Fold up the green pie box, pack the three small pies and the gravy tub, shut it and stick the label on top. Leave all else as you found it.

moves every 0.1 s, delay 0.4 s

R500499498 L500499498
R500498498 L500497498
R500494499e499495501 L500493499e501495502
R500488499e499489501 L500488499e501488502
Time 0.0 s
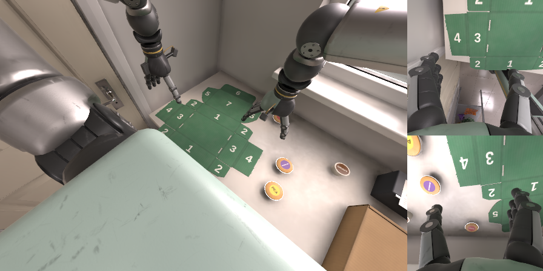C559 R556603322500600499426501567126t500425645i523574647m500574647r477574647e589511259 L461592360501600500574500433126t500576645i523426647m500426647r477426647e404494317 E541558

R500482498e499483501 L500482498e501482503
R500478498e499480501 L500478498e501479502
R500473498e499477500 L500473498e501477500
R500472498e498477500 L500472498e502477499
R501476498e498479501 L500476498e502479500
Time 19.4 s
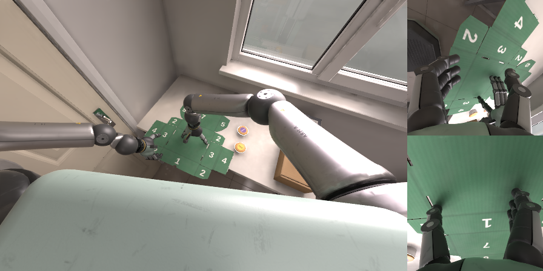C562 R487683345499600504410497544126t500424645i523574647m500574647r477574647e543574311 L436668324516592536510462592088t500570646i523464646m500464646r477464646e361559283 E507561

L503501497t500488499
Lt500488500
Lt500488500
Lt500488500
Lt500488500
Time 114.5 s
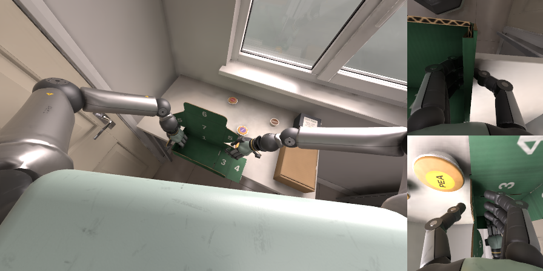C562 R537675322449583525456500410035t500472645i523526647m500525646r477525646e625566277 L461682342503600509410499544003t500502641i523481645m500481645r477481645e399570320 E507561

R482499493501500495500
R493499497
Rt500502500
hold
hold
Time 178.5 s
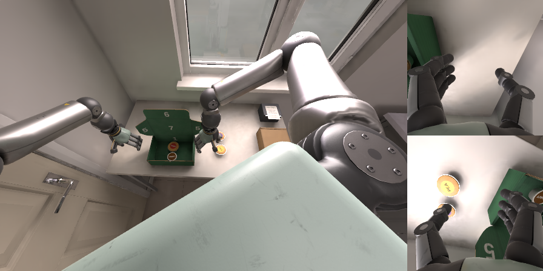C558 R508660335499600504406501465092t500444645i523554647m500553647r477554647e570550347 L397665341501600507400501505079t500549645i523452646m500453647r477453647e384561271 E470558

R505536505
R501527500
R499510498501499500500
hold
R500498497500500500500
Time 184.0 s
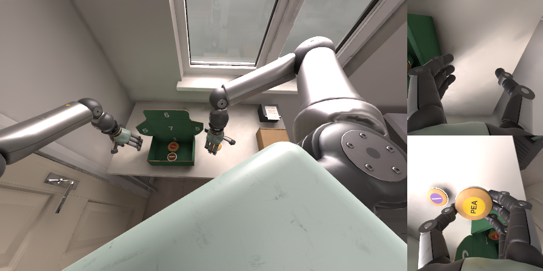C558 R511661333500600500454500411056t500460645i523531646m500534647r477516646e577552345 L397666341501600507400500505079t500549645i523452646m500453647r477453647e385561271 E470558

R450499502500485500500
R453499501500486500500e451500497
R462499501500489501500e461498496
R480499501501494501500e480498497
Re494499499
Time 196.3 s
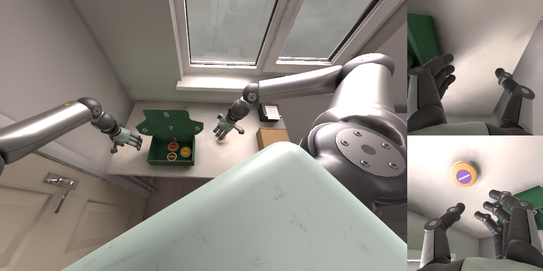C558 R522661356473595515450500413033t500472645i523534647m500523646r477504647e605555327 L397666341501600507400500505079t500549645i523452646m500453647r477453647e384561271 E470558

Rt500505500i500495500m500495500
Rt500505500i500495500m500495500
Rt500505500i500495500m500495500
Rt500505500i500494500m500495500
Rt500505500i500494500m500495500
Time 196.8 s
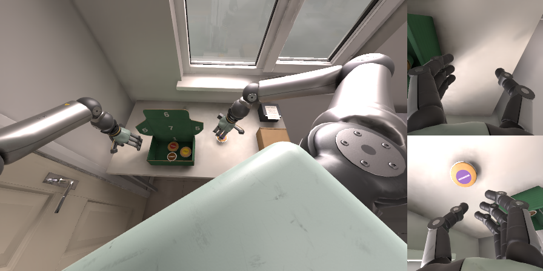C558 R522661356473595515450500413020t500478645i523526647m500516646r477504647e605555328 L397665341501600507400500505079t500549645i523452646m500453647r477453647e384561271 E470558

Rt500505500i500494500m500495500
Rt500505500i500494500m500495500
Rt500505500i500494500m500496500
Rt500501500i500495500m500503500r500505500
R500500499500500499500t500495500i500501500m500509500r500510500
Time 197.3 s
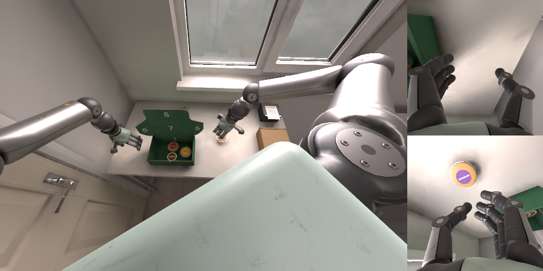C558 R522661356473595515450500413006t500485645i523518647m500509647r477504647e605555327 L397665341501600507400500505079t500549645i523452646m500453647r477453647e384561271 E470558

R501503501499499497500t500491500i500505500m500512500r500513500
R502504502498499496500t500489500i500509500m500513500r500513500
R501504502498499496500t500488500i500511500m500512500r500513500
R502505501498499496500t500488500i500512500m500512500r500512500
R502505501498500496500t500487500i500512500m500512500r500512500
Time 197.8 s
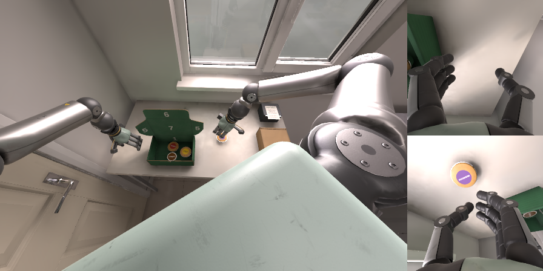C558 R522661356474595515450500413006t500487645i523513647m500511647r477510646e604555328 L397665341501600507400500505079t500549645i523452646m500453647r477453647e384561271 E470558

R502505501498500495500t500487500i500512500m500512500r500512500
R501505501498499495500t500487500i500512500m500512500r500512500
R502506501498499495500t500488500i500512500m500512500r500512500
R502506501498499496500t500487500i500512500m500512500r500512500
R502505501498499496500t500487500i500512500m500512500r500512500
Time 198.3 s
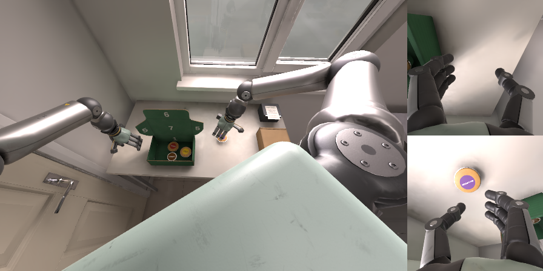C558 R524665358481598510451500413041t500470645i523529647m500529647r477528647e600555332 L397666341501600507400500505079t500549645i523452646m500453647r477453647e384561271 E470558

R502505501498499495500t500487500i500512500m500512500r500512500
R502505502498499495500t500490500i500509500m500510500r500510500
R502505502498499496500r500506500
R502505501498499496500
R502505501498499495500
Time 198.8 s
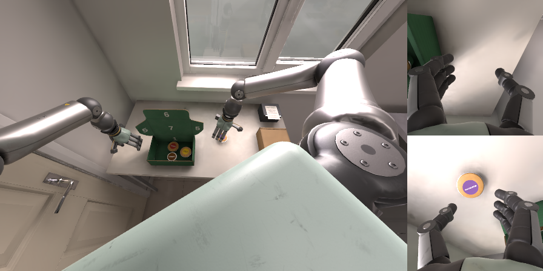C558 R525668359488599506453500412076t500453645i523546647m500546647r477546647e594556336 L397666341501600507400500505079t500549645i523452646m500453647r477453647e384561271 E470558

R502505501498499495500
R502505501499500496500
R501503500499500497500
hold
hold
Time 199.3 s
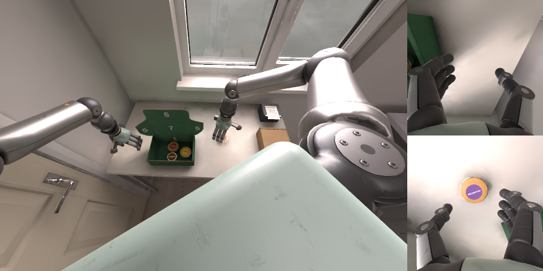C558 R526671361497600501455500411091t500445645i523553647m500554647r477554647e587557340 L397665341501600507400500505079t500549645i523452646m500453647r477453647e384561271 E470558

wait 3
R499499498
hold
hold
R501510497t500502500
R502521497t500506500i500498500m500497500r500496500
R502524497i500497500m500496500
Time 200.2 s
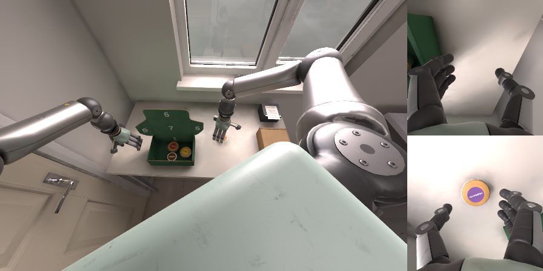C558 R527673361500600500455500411091t500445645i523553647m500554647r477554647e584558341 L397665341501600507400500505079t500549645i523452646m500453647r477453647e384561271 E470558

R500520498t500504500r500495500
R500512499i500497500m500496500r500495500
R500503499i500497500m500496500r500495500
Ri500496500m500496500r500495500
Rt500502500m500496500r500495500
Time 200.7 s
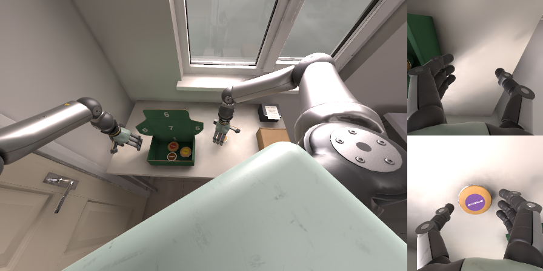C558 R528681360500600500455500411084t500449645i523551647m500551647r477551647e582561342 L397665341501600507400500505079t500549645i523452646m500453647r477453647e384561271 E470558

Rt500503500i500496500m500496500r500495500
Rt500503500i500496500m500495500r500495500
Rt500503500i500496500m500495500r500495500
Rt500503500i500496500m500495500r500495500
Rt500503500i500496500m500495500r500495500
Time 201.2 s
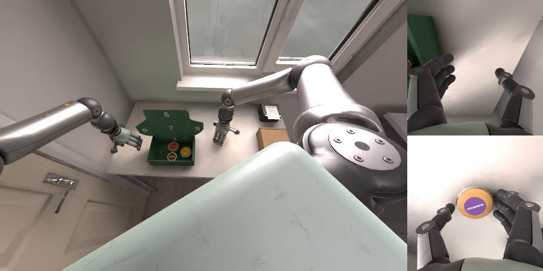C558 R528683360500600500455500411078t500451645i523547647m500546647r477544647e581563342 L397665341501600507400500505079t500549645i523452646m500453647r477453647e384561271 E470558

Rt500503500i500495500m500495500r500495500
Rt500504500i500495500m500495500r500495500
Rt500504500i500495500m500495500r500495500
Rt500504500i500495500m500495500r500495500
Rt500505500i500495500m500499500r500495500
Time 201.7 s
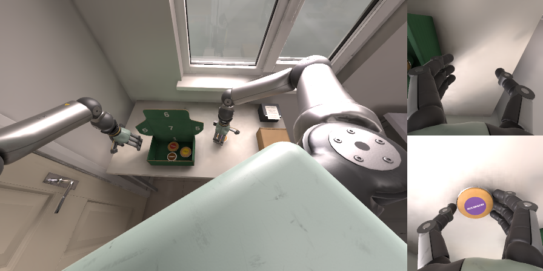C558 R528683360500600500455500411067t500455645i523541647m500539647r477537647e581563342 L397665341501600507400500505079t500549645i523452646m500453647r477453647e384561271 E470558

Rt500500499i500494500r500495500
Ri500494500r500494500
Rt500499500i500499500r500495500
Ri500500499r500495500
Rr500495500
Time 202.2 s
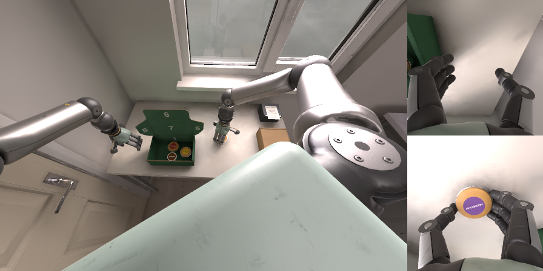C558 R528683360500600500455500411060t500458645i523534647m500536647r477530647e581563342 L397666341501600507400500505079t500549645i523452646m500453647r477453647e384561271 E470558

Rr500494500
Rr500495500
Rr500494500
Rr500499500
Rt500504499i500498500m500498499r500499499
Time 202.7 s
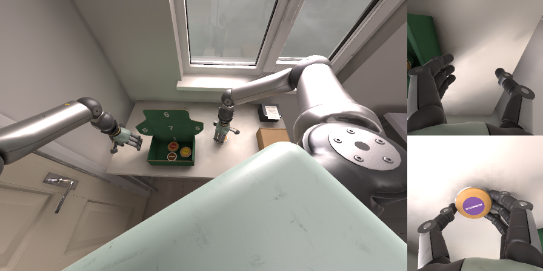C558 R528683360500600500455500411061t500457645i523533647m500536647r477522647e581563342 L397665341501600507400500505079t500549645i523452646m500453647r477453647e384561271 E470558

Rt500508499i500497500m500496499r500498499
hold
Rt500508500i500495500m500496500r500496499
Ri500494499m500495500r500496499
Rr500496499
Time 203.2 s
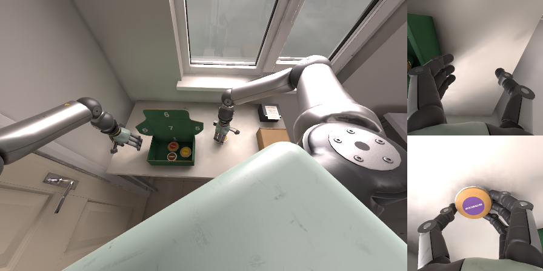C558 R528683360500600500455500411059t500458645i523533646m500535647r477519647e581563342 L397665341501600507400500505079t500549645i523452646m500453647r477453647e384561271 E470558

Rt500507499m500495499
hold
hold
R500490499e500494501
R500480500e502488501
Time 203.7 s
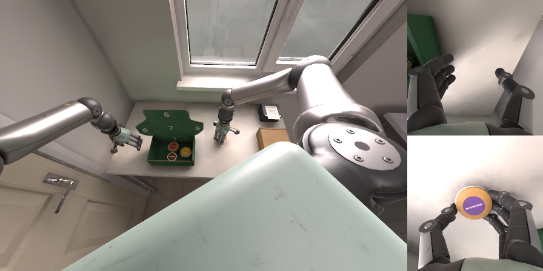C558 R528683360500600500455500411056t500460645i523532647m500533647r477516646e581563342 L397665341501600507400500505079t500549645i523452646m500453647r477453647e384561271 E470558

R500469500
R500462498
R498456493500499500500
R495455484500497500500
R491469468500494500500
R485486455500491500500r500499500
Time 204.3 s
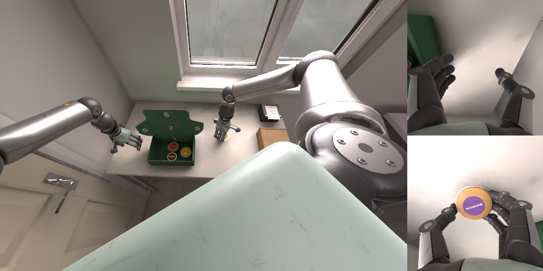C558 R528676361500600500455500411056t500460645i523532647m500533646r477516646e584559341 L397666341501600507400500505079t500549645i523452646m500453647r477453647e384561270 E470558

R476498452500490499500e479501511
R468502458500490499500e465503516
R458502470500491500500e453503518
R450501481499493500500
R447500491499494500500
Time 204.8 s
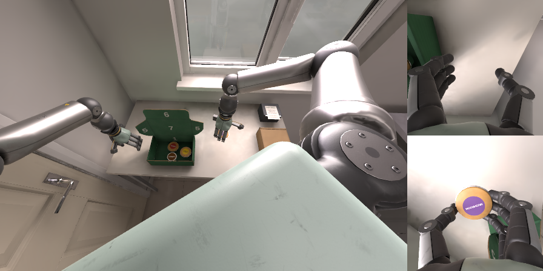C558 R524659349500600500463500407056t500460645i523532646m500533646r477516646e588553339 L397666341501600507400500505079t500549645i523452646m500453647r477453647e384561271 E470558

R446499496500495500500
R446499497500495500500
R446499497500495501500
R446498498500495501500e446502498
R446498498500495500500e447500495
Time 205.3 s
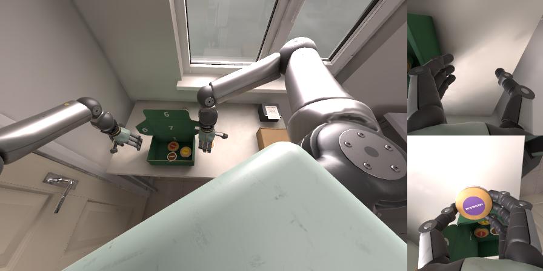C558 R501660336500600500477500403056t500460645i523532646m500533646r477517647e565554348 L397665341501600507400501505079t500549645i523452646m500453647r477453647e385560271 E470558

R446498498500495500500e446502491
R446499498500496501500e448503488
R447500498501496501500e450502485
R448499498501495501500
R450498499500495500500
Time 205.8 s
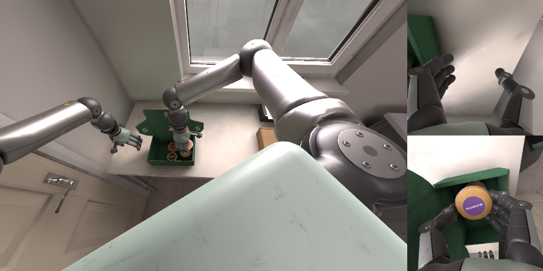C558 R472660336500600500486500401056t500460645i523532646m500533646r477517647e536556350 L397665341501600507400500505079t500549645i523452646m500453647r477453647e385561271 E470558

R456498499500496500500
R474499498
R492499499
hold
hold
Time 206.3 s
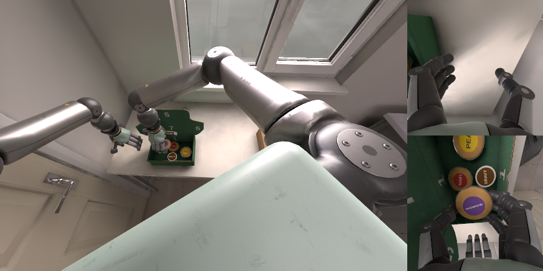C558 R443660337500600500495500400056t500460645i523532646m500533646r477517647e509557342 L397666341501600507400501505079t500549645i523452646m500453647r477453647e385561271 E470558

hold
hold
R501499499
R502499500
R503499500
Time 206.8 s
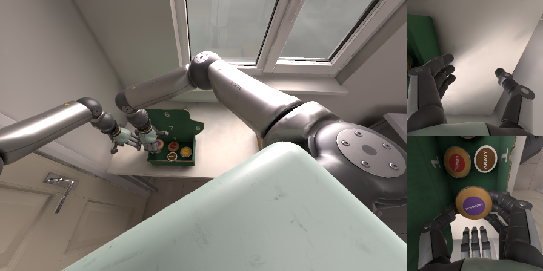C558 R436660337500600500497500400056t500460645i523532646m500533646r477517647e502558338 L397666341501600507400501505079t500549645i523452646m500453647r477453647e385561271 E470558

hold
hold
R501499499
R500509498
R500527496
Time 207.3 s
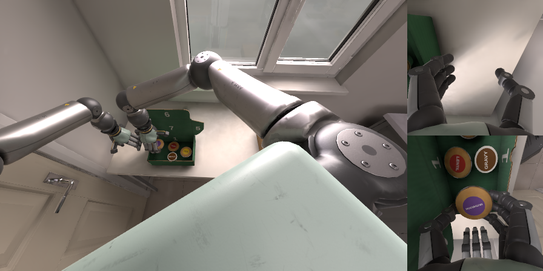C558 R436660337500600500497500400056t500460645i523532646m500533646r477517647e503558338 L397666341501600507400501505079t500549645i523452646m500453647r477453647e385561271 E470558

R500539496
R501541497
R501535498
R502526499
R501515499
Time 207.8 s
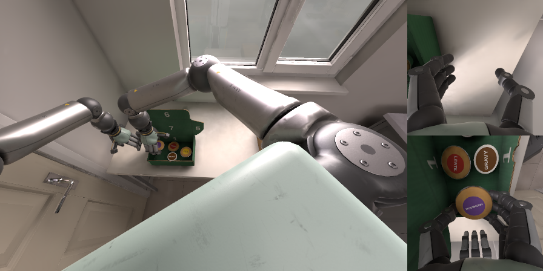C558 R436666336500600500497500400056t500460645i523532646m500533646r477517647e502561337 L397666341501600507400501505079t500549645i523452646m500453647r477453647e385561271 E470558

R501506500
hold
hold
hold
Rt500503500i500497500m500498500r500499500 Lt500495500i500504500m500504500r500503500
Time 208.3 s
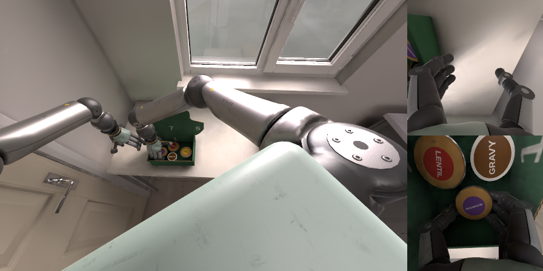C558 R436683336500600500497500400056t500460645i523532646m500533646r477517647e499572333 L397666341501600507400501505079t500549645i523452646m500453647r477453647e385561271 E470558

R502498501t500499500i500499500m500499500r500499500 Lt500492500i500508500m500507500r500507500
Ri500501500m500501500r500501500 Lt500489500i500511500m500510500r500510500
R501499501 Li500505500m500505500r500505500
Rt500499500i500501500m500502500r500502500 Lt500496500i500505500m500505500r500505500
Ri500501500r500502500 Lt500499500i500501500m500501500r500501500
Rt500495500i500506500m500505500r500506500 Lt500496500i500503500m500503500r500503500
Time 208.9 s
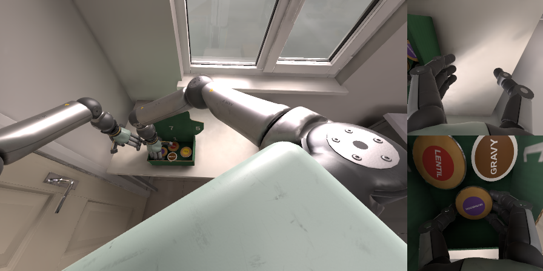C558 R436683336500600500497500400057t500459645i523532647m500534646r477517647e499572333 L397666341501600507400501505070t500544645i523457646m500457647r477457647e385561271 E470558

R502495499t500492500i500510500m500508500r500513500 Lt500498500
R502478499t500490500i500512500m500511500r500518500 Lt500497500i500501500
R502459499t500491500i500510500m500510500r500520500e506474511 Lt500494499i500503500m500504499r500504499
R507449499m500506500r500517500e512467515 Lt500500499i500501500m500501500r500501500
R515449498t500498500r500513500e519469517 Lt500501500
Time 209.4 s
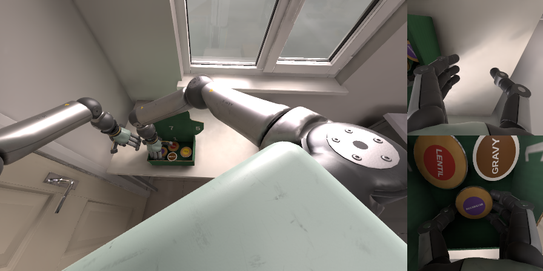C558 R436683336500600500497500400064t500456645i523536647m500537646r477521647e499572333 L397666341501600507400501505058t500538645i523463646m500463647r477462647e385561271 E470558

R531462497500501500500t500501500e530477520
R547477496500502500500t500502500
R556488496500503500500t500503500i500501500
R557493496499503500500
R557494496499502500500t500502500
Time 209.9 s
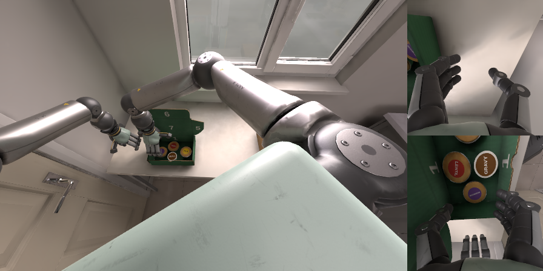C558 R440660336500600501497501400083t500447645i523547647m500548647r477546647e505558340 L397665341501600507400501505054t500536644i523465646m500464646r477464647e385560271 E470558

R556495496500502500500
R556494496500502501500e554493507
R557493497500502502500
R557492498500502504500
R557492500500501506500
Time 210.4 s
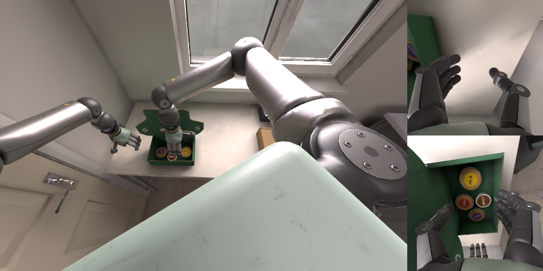C558 R469655333499600501492500400081t500450645i523548647m500548647r477548647e532554349 L397665341501600507400501505055t500537645i523465646m500464647r477464647e384561270 E470558

R558492501500501508500
R558492501500501510500e590497466 L501502498
R556491502500500511500e589495453 L503514496500499500500
R553490504501500511500e585500441 L506527493
R552490506501500511500e577504430 L509535493500499500500
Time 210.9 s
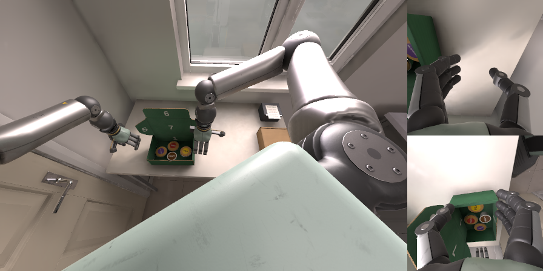C558 R499650332491600501489500401080t500450645i523548647m500548647r477548647e567550348 L397664341501600507400501505055t500537645i523465646m500464647r477464647e384560270 E470558

R553489509501499511500e565505423 L510534496
R553488513501499512500e551505422 L507523497501499500500
R553487516501498512500e536506429 L503509498
R553485519501498512500e523506442
R551484521501498511500e514504458
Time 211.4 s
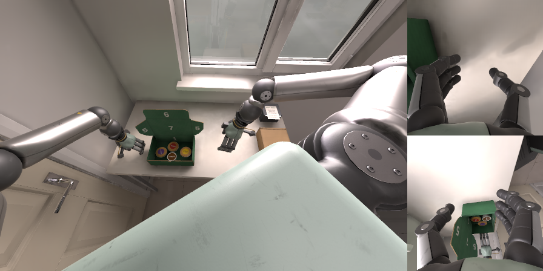C558 R528647334470595502489499401080t500450645i523548647m500548647r477548647e613552319 L399678339501600506400500504055t500537645i523465646m500464647r477464647e386567271 E470558

R549485523501497511500e507500474
R548485523501497511500e503500484
R546484524501497511500e500498496 L500498500
R543486521501497510500e499496506
R529490514501498507500e498496508
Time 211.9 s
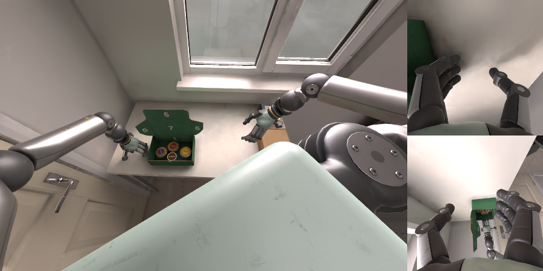C558 R555639344450586503493499400080t500450645i523548647m500548647r477548647e630554284 L401682339501600507400500503055t500537645i523465646m500464647r477464647e388570272 E470558

R512495505
hold
hold
hold
hold
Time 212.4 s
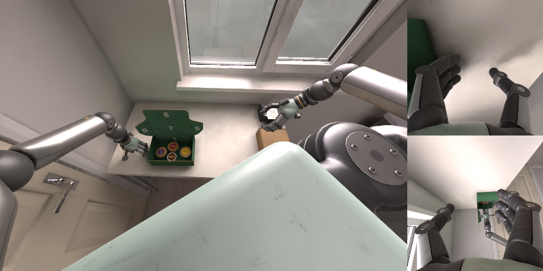C558 R576633354435576502497500400080t500450645i523548647m500548647r477548647e631554280 L401682339501600507400500503055t500537645i523465646m500464647r477464647e388571272 E470558

hold
R499500498
hold
hold
Rm500499500 L509499498
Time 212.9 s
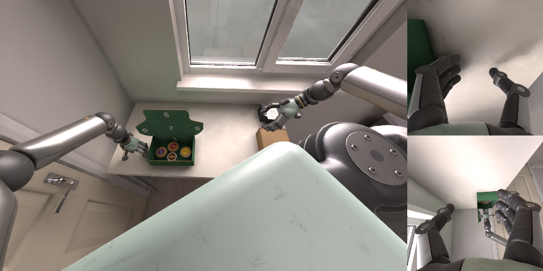C558 R576633354436577502497500400080t500450645i523548647m500548647r477548647e631554280 L401682339501600507400500503055t500537645i523465646m500464647r477464647e388571272 E470558

Rt500504500i500496500m500496500r500497500 L519499498
Rt500508500i500493500m500492500r500493500 L527499498
Rt500511500i500490500m500490500r500490500 L530499498
Rt500510500i500495500m500495500r500490500 L533499498
Rt500504500i500495500m500495500r500496500 L533499498
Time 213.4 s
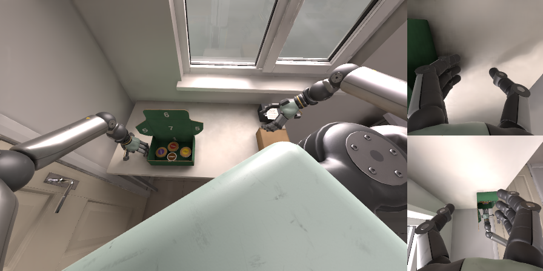C558 R576633354436577502497500400080t500450645i523548647m500547647r477548647e631554280 L404682339501600507400501503055t500537645i523465646m500464647r477464647e389571272 E470558

Rt500504500i500496500r500496500 L533499498
Ri500497500 L533499497
Rt500501500i500499500r500498500 L532499497
Rt500502500i500499500m500499500 L532499498
Rt500501500 L532499499
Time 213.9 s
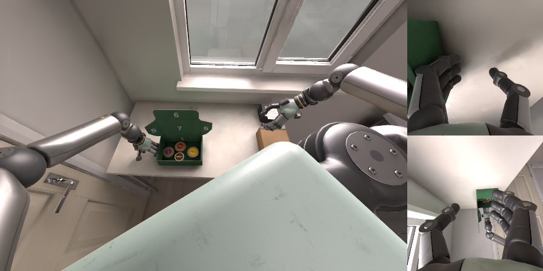C558 R576633354436577502497500400060t500460645i523539647m500538647r477538647e631554280 L420682339501600507400501503054t500537645i523465646m500465647r477465647e392573275 E470558

L532499499
Ri500499500 L532499498r500499499
L532499498
L532499498e520500511
L533498498r500498500e521499511
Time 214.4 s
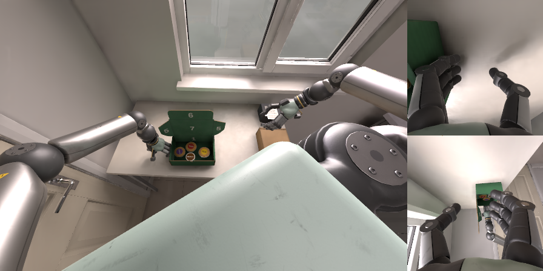C558 R576633354436577502497500400056t500462645i523536647m500536647r477536647e631554280 L437682338501600507400501503054t500537645i523465646m500465647r477465647e399575278 E470558

L532498498e523503510
L532499498r500497500
L531499498
L531499498r500498500
L532499498
